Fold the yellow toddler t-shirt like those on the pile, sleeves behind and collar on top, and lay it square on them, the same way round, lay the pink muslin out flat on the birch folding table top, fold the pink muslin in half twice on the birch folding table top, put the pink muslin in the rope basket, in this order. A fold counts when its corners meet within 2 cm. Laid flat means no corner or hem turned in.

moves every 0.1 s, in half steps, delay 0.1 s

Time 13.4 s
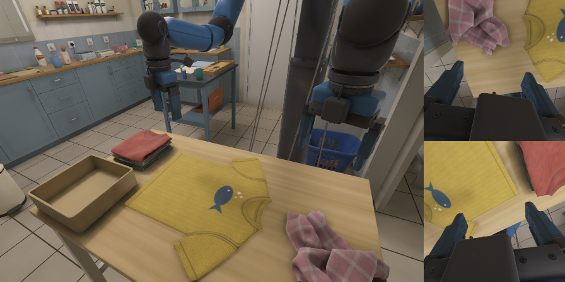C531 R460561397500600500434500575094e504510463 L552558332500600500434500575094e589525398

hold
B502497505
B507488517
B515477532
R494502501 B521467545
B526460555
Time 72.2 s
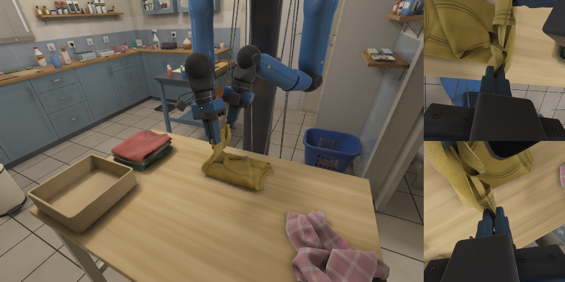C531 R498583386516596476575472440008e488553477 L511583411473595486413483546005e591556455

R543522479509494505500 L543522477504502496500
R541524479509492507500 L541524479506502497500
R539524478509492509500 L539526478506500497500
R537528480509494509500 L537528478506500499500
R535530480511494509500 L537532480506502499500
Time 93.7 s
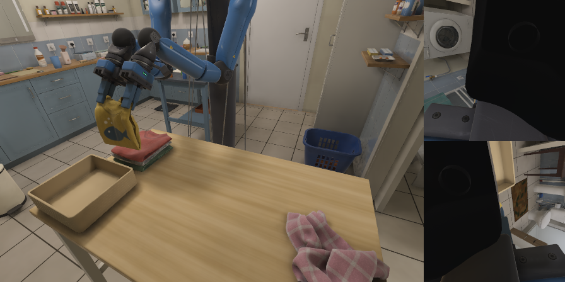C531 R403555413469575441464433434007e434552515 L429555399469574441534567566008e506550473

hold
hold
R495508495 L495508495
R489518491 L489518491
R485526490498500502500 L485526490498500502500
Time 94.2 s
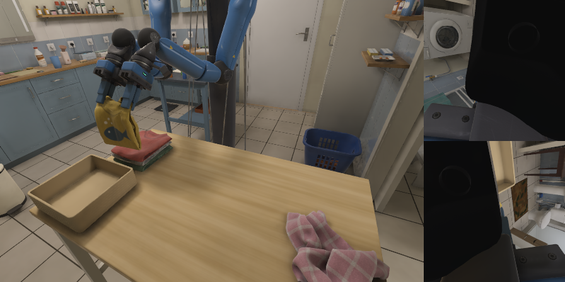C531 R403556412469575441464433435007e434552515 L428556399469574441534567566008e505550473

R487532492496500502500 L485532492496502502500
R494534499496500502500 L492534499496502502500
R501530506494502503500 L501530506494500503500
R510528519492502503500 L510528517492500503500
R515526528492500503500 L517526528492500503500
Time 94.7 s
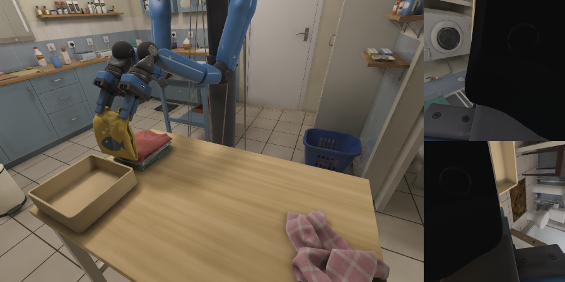C531 R400565411468572439465431437007e434554519 L426565398468572439533569564008e508551475

R516524532491500505500 L516524532491500505500
R517522530491500505500 L517524530491500505500
R515522530491500505500 L517524530492500503500
R515522530491500505500 L515522530492502503500
R517522528491500505500 L515522528491500505500
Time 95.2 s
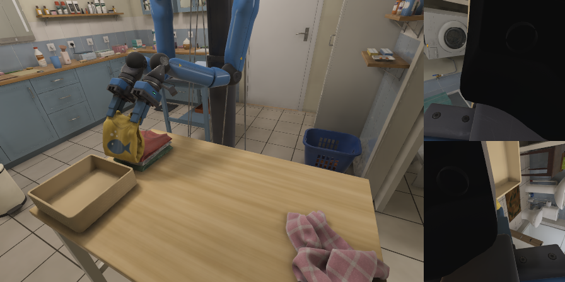C531 R404572419465566433468425443007e438556534 L430572406465566433531575558008e518555483

R517522528491500505500 L517522530491500505500
R515522530492500503500 L517522528491500505500
R515524528492500503500 L515522528491500505500
R513524526489500505500 L513524526489500505500
R513526526489500505500 L513526526489500505500
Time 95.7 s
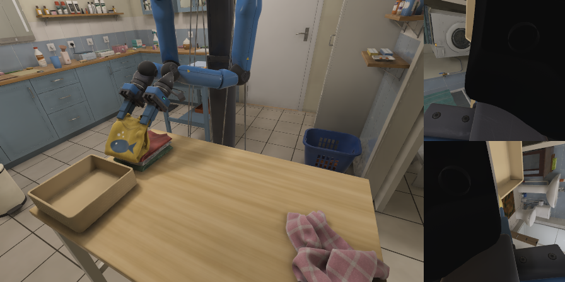C531 R408578427462559429471419449007e440557547 L434578414462559428527581552008e528556489

R513528526491500505500 L513528526491500505500
R513528524491500505500 L513528524491502505500
R513528524489500505500 L513528524489502505500
R513528524489500505500 L513528524489500505500
R511530523489500505500 L514530522489500505500
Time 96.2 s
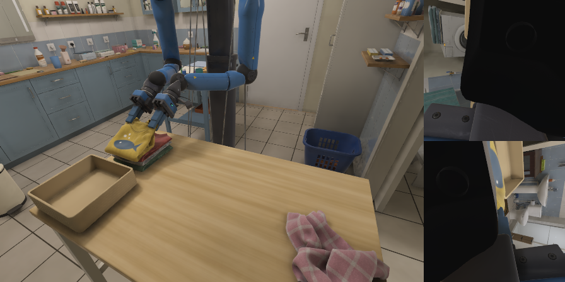C531 R412586434460550424475414456007e440555559 L438586421459550424524587544008e537557493

R512530521489500507500 L512530521489500505500
R512530521489500507500 L512532521489500505500
R510530519489500505500 L510530519491500507500
R508526517492500503500 L508524515491500505500
R507518513496500504500 L507516511494500503500
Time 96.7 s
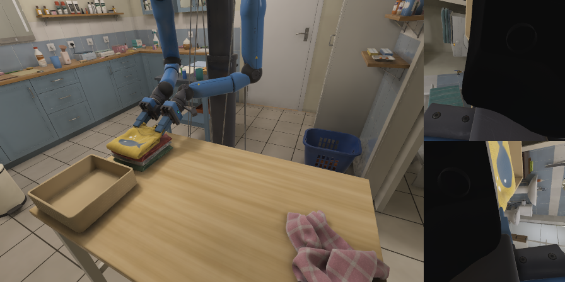C531 R415594440457540419480408465007e439554566 L441594427457540419519592536008e542556494

R503508506498500502500 L503508506
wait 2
L500500500
hold
R500500500
R502502504498500502500 L502502504498500502500
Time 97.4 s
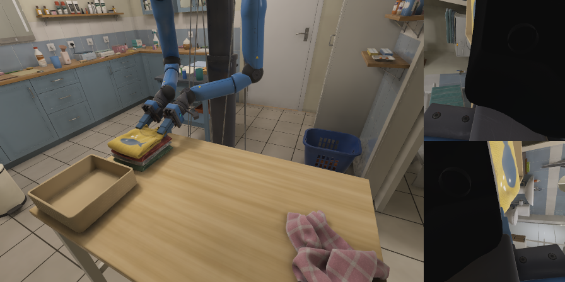C531 R416597442457538418481407467007e438553567 L442597428457538418517593533008e543556494

R505506507496500502500 L505506507496500502500
R505508509496500502500 L507508509496500502500
R505506509496500502500 L505506509496500502500
R503504506 L501504506
hold
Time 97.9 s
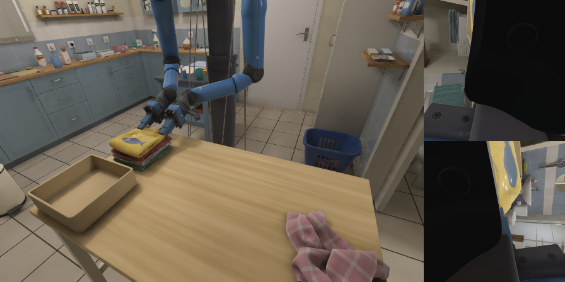C531 R417598443456535417482406470007e438553568 L443598430456535417516594531008e544556494

hold
hold
hold
R500498500500500500515 L500500500500500500514
hold
hold
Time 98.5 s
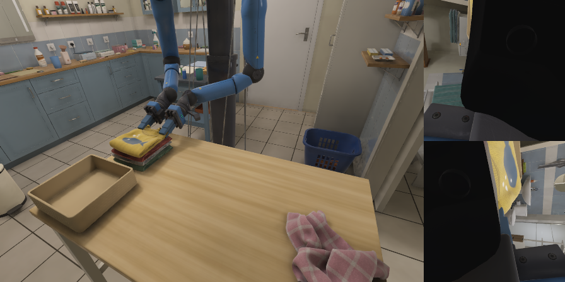C531 R417598443456535417482406470007e438553568 L443598430456534417516594530008e544556494

hold
hold
R500502500500500500500
hold
hold
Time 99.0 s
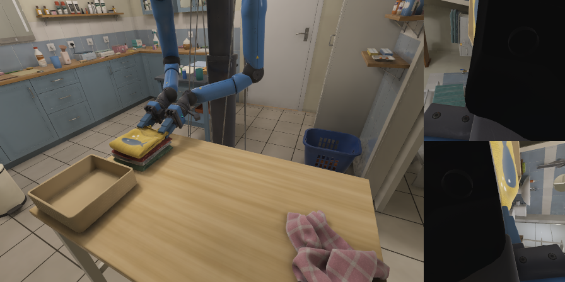C531 R417598444456534417483406471021e437553568 L443598430456534417516594530021e544556494

R503500508 L505502509
R506500517 L510500517
R513498526 L515498526
R516494534 L518496532
R520494539502500498500 L522494539502500498500
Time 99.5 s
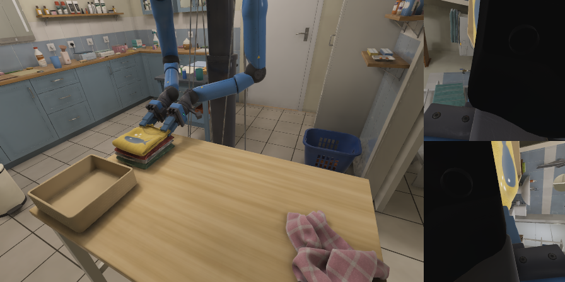C531 R419598448456534417483406471022e436552571 L445598434456534417516594530021e546556494

R522494539504500498500 L521494541504500498500
R520494537 L520494537504500498500
R517492530504500498500 L517492528504500498500
R510486519509500495500 L510488517509500495500
R505482511513500491500 L505482511513500493500
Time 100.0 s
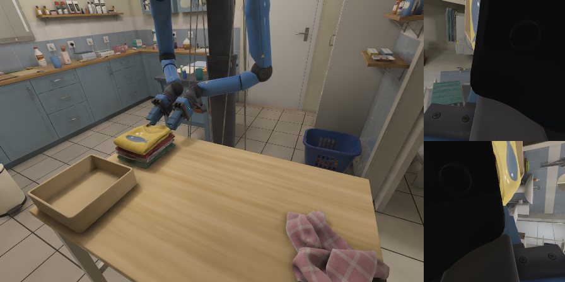C531 R424596457457538418481408467022e430549578 L450596444457538418518592534022e553555492

R503472506515500492500 L503472506515500492500
R504464504515500492500 L503464506515500492500
R504466504513500493500 L502466504513500493500
R502474502511500495500 L500474502509500495500
R500486500 L500486500504500496500
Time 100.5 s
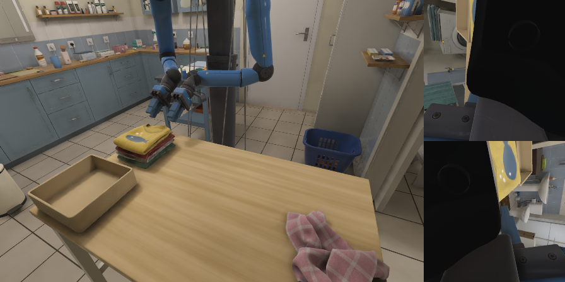C531 R425588459460552424475414455022e430548581 L451588445460551424524586545022e554555493

L500496500
hold
hold
R498490498503502494538 L505492495506496501538
R496480496505506489500 L508480487514494502500
R495472493510510483500 L513470479520490502500
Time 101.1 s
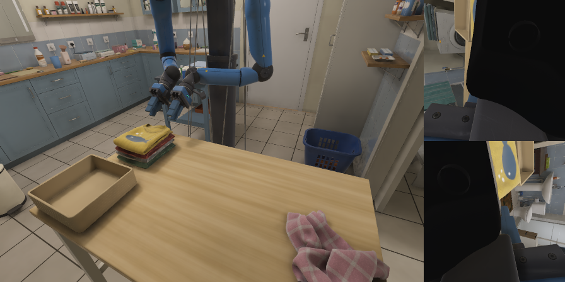C531 R425586459461554426472416453022e431548580 L451586445461554425524584548022e554555493

R495466491513512479500 L517466474526488505500
R495464489513512475500 L520466470528486505500
R495470491513514475500 L520468468526486503500
R495476491511514477500 L518474468526486503500
R495480489509516477500 L520482468524484505500
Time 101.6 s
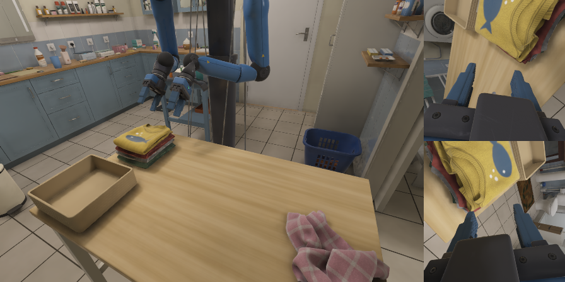C531 R424577457466569437451429449060e437552572 L456577438467569436515571569060e550555496

R493484489507520479500 L520486466522480505500
R491486489504524480500 L523488462517478506500
R493488489502524482500 L523490460515476506500
R493488487502524482500 L525492461517476506500
R493490487504524482500 L525490461517478506500
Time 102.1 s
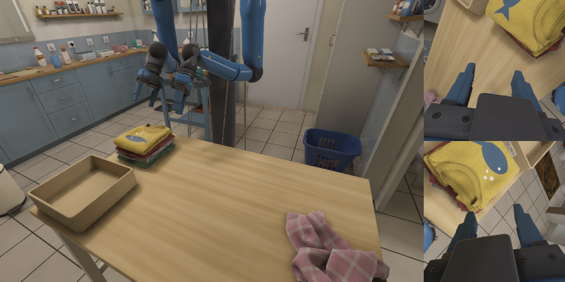C531 R422573454469579446429444458060e439555560 L462573428474579445497556582060e542556496

R493490489504526482500 L525492461517478506500
R493490489502526482500 L525492459515476506500
R493492487502524480500 L525494457516476504500
R493494487502524480500 L527494457518478504500
R491494487502524482500 L527494457517478506500
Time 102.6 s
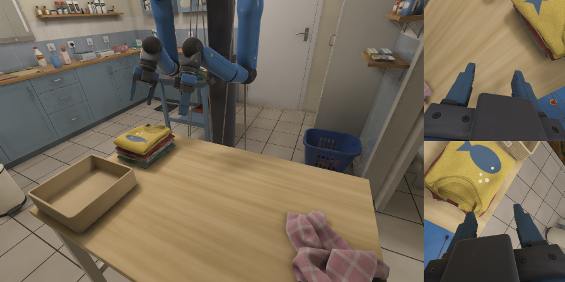C531 R420570450472585456412459475060e440557547 L469571417480586453475541588060e534557491

R493494487502524482500 L527496455515478506500
R493494487502526482500 L528496453515476506500
R494496485504524480500 L528496453517476506500
R494498485504524482500 L527498455517478506500
R495500489502520486500 L523500462514484504500
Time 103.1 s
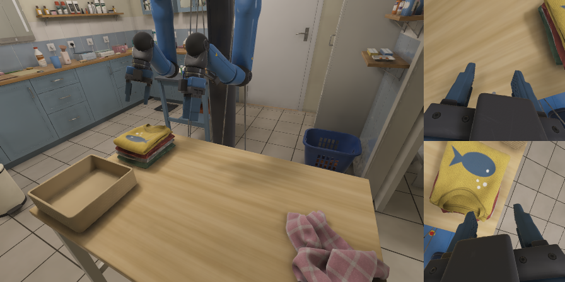C531 R418569447479591464403476497060e439557536 L476570404483592464454525585060e527556481

R497500494501514490500 L517500472508488503500
R498498498501506494500 L510498487504492502500
R500498500
L500498500
hold
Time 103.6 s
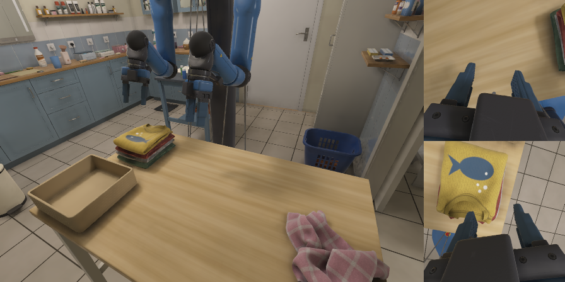C531 R417569445483593467402484507060e438556531 L480570398484594470445517582060e525555475

hold
hold
R511502505498506498500
R522504515498512496500
R536508522499516494500
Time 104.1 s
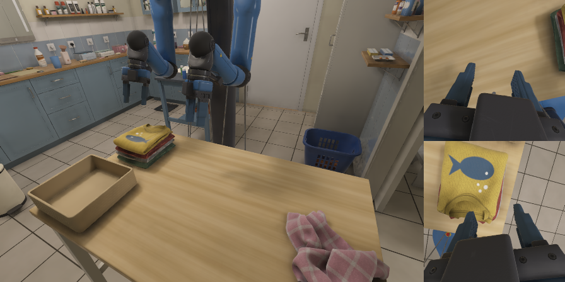C531 R418569445483593467402485509060e438556532 L480570397484594470445517582060e525555475

R545510527499522492500
R549510530499524490500
R547510528499522490500
R538508523499518492500
R528508517499514494500
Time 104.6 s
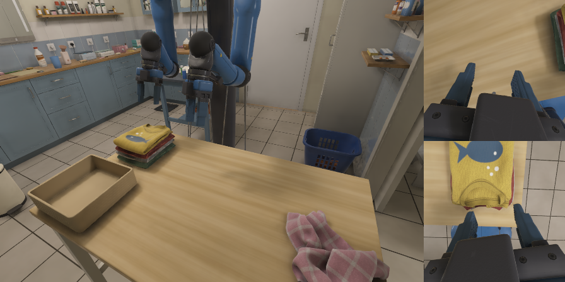C531 R430572452483594469404492528060e439557539 L480570398484594470445517582060e525555475

R515504508
hold
hold
hold
B502505501
B504515502
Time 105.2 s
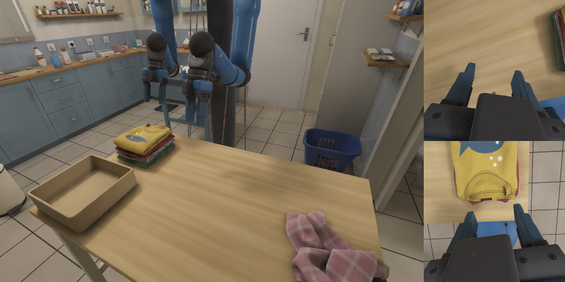C531 R434573454484594470406495534060e439557542 L480570398484594470445517582060e525555475

B507526503
B510535505
B512544506
B514551507
B516557508
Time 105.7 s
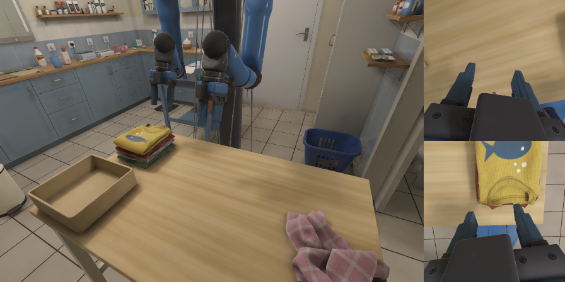C531 R446573443485594469406495533060e451557530 L494570387485594469444517581060e537555465

B517560509
B517563509
B517563509
B517561508
B516558508
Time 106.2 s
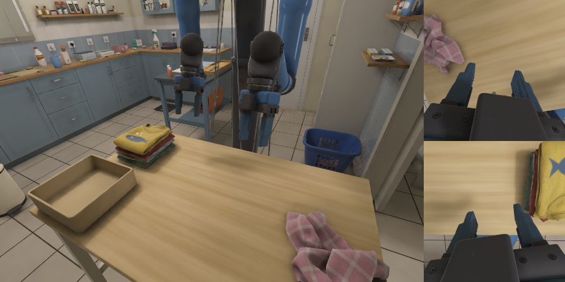C531 R475573417486594469405495529060e477557505 L524570363485594469441517579060e565555443

B515553508
B513546507
B511538505
B508529504
B505519503
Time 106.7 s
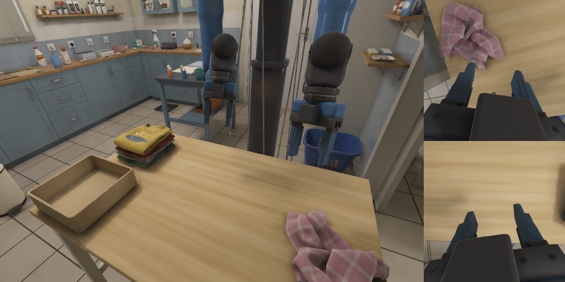C531 R500573397486594469404495527060e498557485 L550571344486594469439517577060e589555425

B502509502
hold
hold
hold
hold
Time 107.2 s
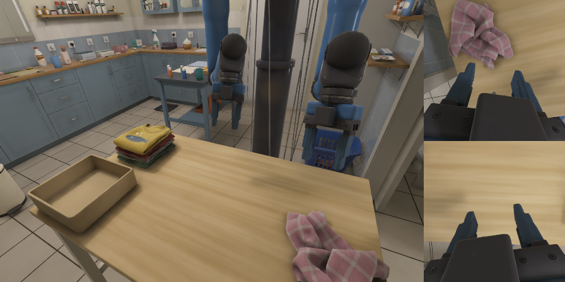C531 R504573394487594469404495526060e503557481 L555570341486594468439517577060e593555422

hold
hold
hold
hold
hold
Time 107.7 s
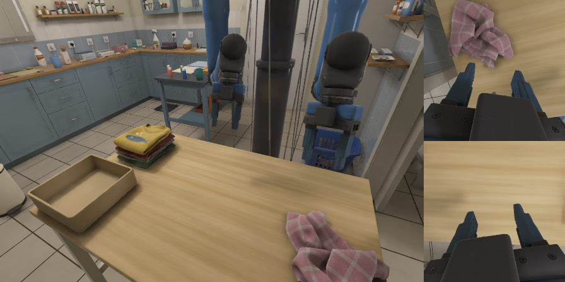C531 R504573393486594469404495526060e503557481 L555570341486594468438517577060e593555422

R500508500e500508500 L500506500e500508500
R500522500e500522500 L500522500e500522500
R500538500e500536502 L502540500e500536502
R500546500e500542504 L500548500e502542502
R500550500e500542504 L500548500e502542502
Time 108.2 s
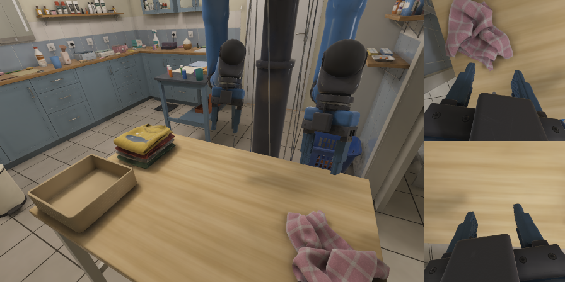C531 R504578394487594469404495526060e503561481 L555575341486594468438517577060e593559422

R500544500e500540502 L500544500e502542502
R500532500e500540496 L500532500e498540498
R502514500e501530492 L500516500e497528494
L500502500
R500500500 L500498500
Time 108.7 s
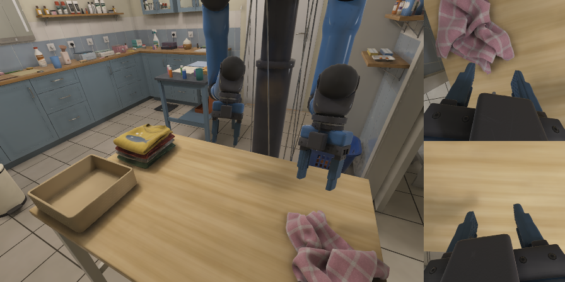C531 R504588394487594469404495526060e503572481 L555585341486594468439517577060e593570422

hold
hold
R515500490500496500476 L512500487502498500468
R533500476500490498500 L527502473506494501500
R551500460500484498500 L541502459508490501500
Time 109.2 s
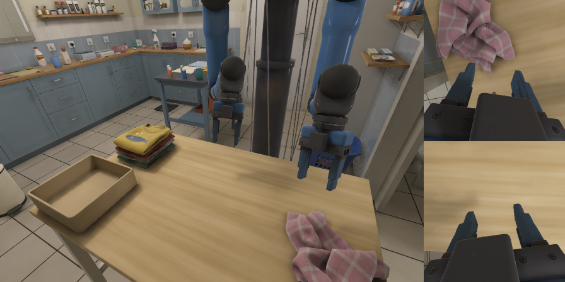C531 R505588393487594468403495525060e503572480 L556585340487594469438517577060e593569421

R564500449502480498500 L548504451510488499500
R569502448502478498500 L550506450510486499500
R569502448500478496500 L548506451510486499500
R566502449500478496500 L544506455510488499500
R564502449500478496500 L541506459510488501500
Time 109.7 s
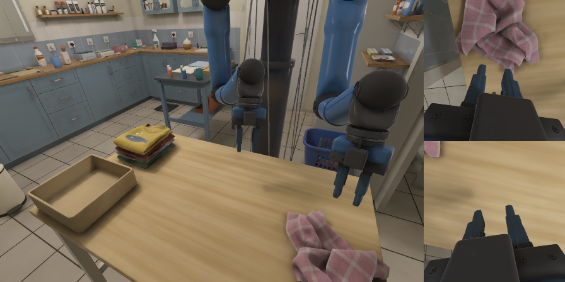C531 R522588380495595468400497507036e507570467 L568587327489597476430509570028e593566410

R562504449500478496500 L537508462510486501500
R560504449500478498500 L532510464510486499500
R560506449500478498500 L528512469510486499500
R560506449502478496500 L523512473510488499500
R558508450502480498500 L519514476510488497500
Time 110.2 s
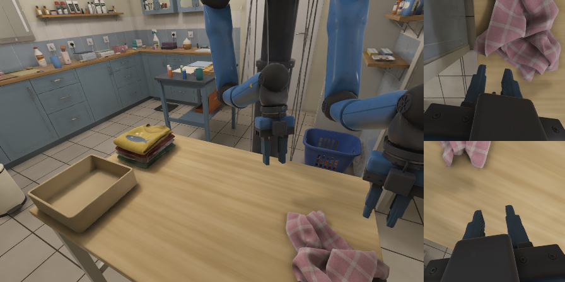C531 R539590366503595469401499486036e513566453 L578589317491599486421502562028e595562398

R556514450502484500500 L517520478508488497500
R552524450502486500500 L514528482509488495500
R552532450502486500500 L514536484509490493500
R550540450504486500500 L512544485509490493500
R546544451504486500500 L510544487509488495500
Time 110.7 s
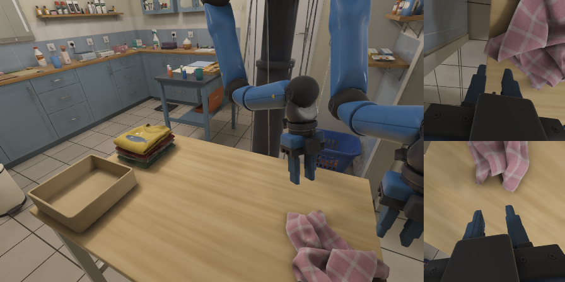C531 R555595351508596473404499470036e520559439 L583596311496600494415500553028e595558391

R537536460502490500500 L507538493506492497500
R525526473500492500500 L502528496504494496500
R512514487 L500514500
R502504498
hold
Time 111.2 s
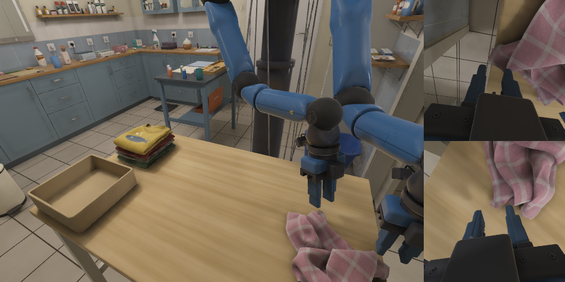C531 R564604342509597476408500462036e526551429 L584606308500600500411500546028e595555387

hold
R500500498500508500500 L500500498
R501502494500514500500 L500502498
R503506492500522500500 L500506498498500498500
R503510494500530500500 L500510498
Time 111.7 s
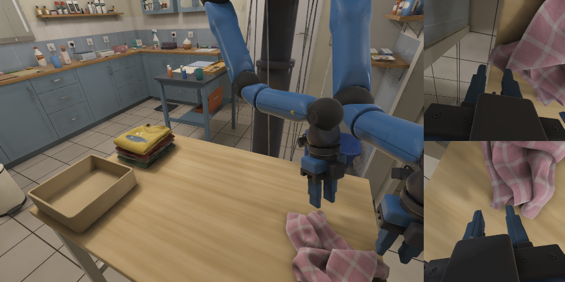C531 R564604342508597475406500467036e526551429 L584606308500600500411500547028e595555387

R503514494500532500500 L500512498498500498500
R503516494500532500500 L500514498498500498500
R500518496500532500500 L500518500498500498500
R500522498500530500500 L500520500500500498500
R500526500500530500500 L498524500500500498500
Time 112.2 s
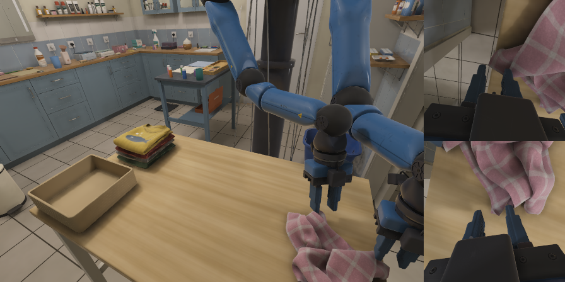C531 R565608340501597474400500496036e529548427 L584610308502600498411503546028e594555388

R500526500500530500500 L498526500
R500524500500524500500 L500522500
R500520500498518500500 L502518500
L500510500
R500502500500502500500
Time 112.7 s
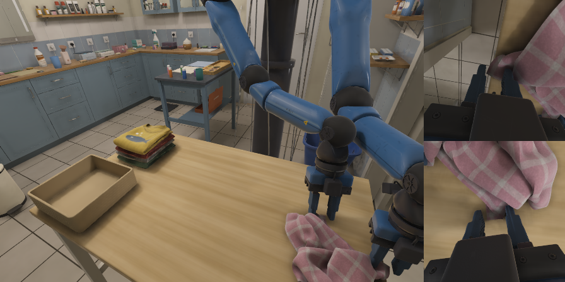C531 R564615340494597475402500521036e532545425 L584616308503600499411504546028e594555388

R500500500
R500500500
hold
R500500500500500500497 L500504502500500500497
R500500500
R500502500
